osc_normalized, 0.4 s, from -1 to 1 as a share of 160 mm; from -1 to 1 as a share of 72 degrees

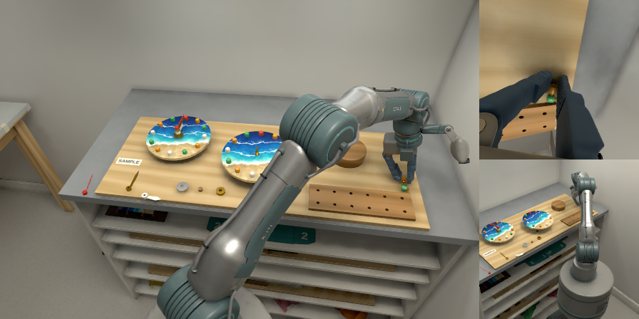R 539 -473 34, -6 -25 -97, -17 -95 26, 14. Base. Camera -201 -171 789, 68 19 -71, 21 -98 -5

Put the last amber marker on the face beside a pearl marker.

[-0.070, 0.491, 0.243, 0.235, -0.074, 0.239, 0.76, 0.000, 0.000, 0.000]
